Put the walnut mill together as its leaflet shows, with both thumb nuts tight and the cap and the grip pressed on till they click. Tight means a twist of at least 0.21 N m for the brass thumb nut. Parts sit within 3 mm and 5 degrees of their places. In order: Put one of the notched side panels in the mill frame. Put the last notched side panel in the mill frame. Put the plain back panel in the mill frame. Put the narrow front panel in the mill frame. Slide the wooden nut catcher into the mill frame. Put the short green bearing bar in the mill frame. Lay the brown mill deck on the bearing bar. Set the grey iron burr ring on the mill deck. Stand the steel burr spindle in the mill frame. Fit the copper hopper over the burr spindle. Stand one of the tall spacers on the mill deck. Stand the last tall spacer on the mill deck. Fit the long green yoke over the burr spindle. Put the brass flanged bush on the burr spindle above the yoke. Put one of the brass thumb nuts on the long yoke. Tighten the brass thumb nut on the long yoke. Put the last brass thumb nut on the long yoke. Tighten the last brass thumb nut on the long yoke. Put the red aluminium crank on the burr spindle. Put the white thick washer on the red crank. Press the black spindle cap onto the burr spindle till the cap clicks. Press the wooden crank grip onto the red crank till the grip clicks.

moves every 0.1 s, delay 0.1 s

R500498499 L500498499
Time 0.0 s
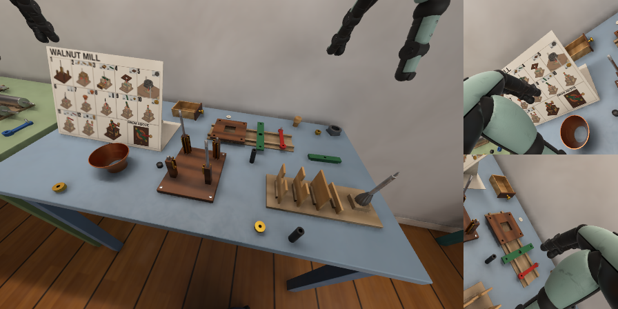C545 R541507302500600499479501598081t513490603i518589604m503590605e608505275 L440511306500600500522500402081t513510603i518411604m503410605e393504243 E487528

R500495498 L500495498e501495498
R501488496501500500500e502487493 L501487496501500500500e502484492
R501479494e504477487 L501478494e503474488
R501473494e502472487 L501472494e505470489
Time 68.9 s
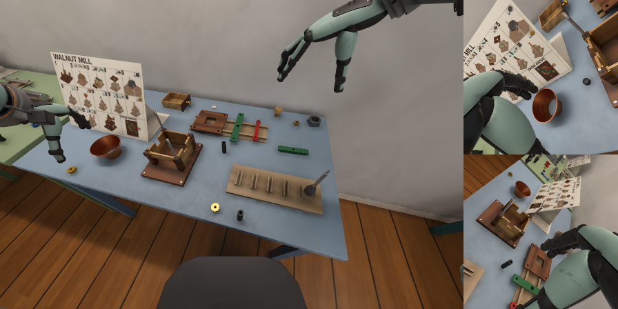C553 R537534318500600499409500541081t513490603i518589604m503590605e609537287 L412564309488598487519489402081t513515600i518407601m504405602e372520235 E500543

hold
Li500499499 B500501495
B499503487
B498506478
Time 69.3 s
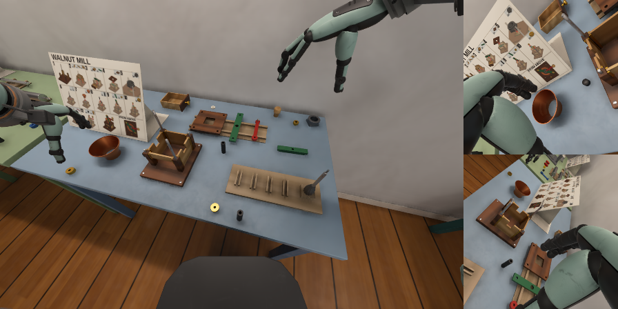C553 R537534318500600499409500541081t513490603i518589604m503590605e609537287 L412564308488598487519489402081t513518600i518404600m504403602e372520235 E500543

B498509468
B498511460
B497513452
B497515444
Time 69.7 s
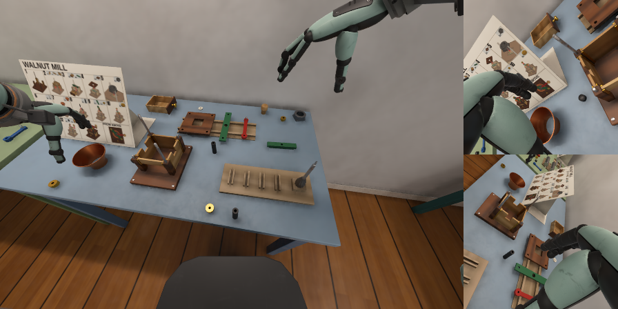C553 R537534318500600499409500541081t513490603i518589604m503590605e608537289 L412564308488598487519489402081t513518600i518404600m504403602e372520233 E500543

B497516438
B496518433
B496519428
B496520424
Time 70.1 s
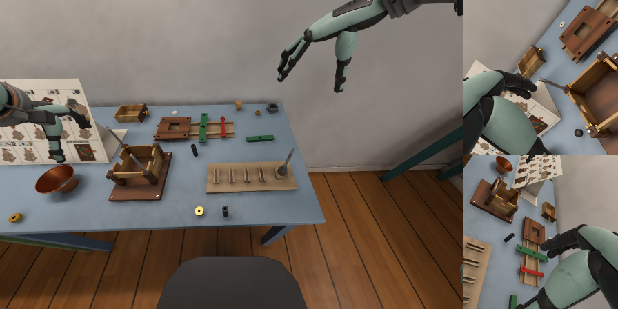C553 R537534318500600499409500541081t513490603i518589604m503590605e608537290 L412564308488598486519489402081t513518600i518404600m504403602e372520232 E500543

B496521422
B496521420
B496521420
B496521421
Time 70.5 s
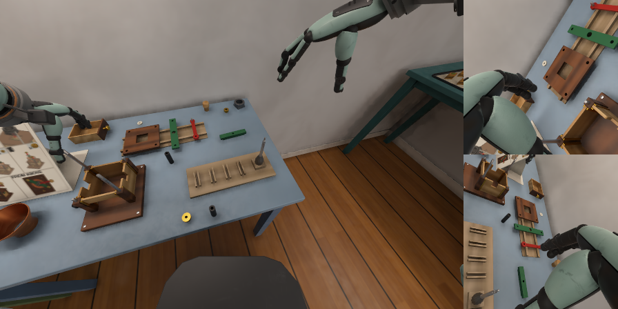C553 R537534318500600499409500541081t513490603i518589604m503590605e608537291 L412564309488598486519489402081t513518600i518404600m504403602e372520232 E500543

B496521423
B496520427
B496518431
B497517436
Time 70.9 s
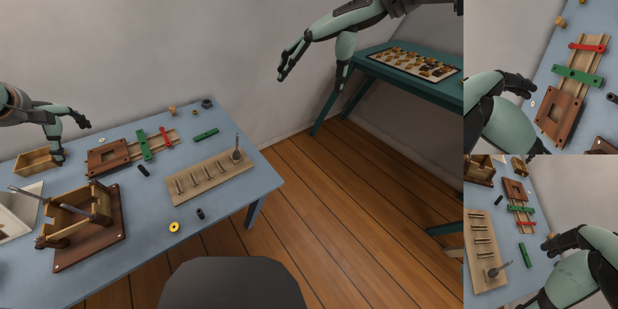C553 R537534318500600499409500541081t513490603i518589604m503590605e608537290 L412564309488598486519489402081t513518600i518404600m504403602e372520233 E500543

B497516442
B497514449
B497511457
B498509465
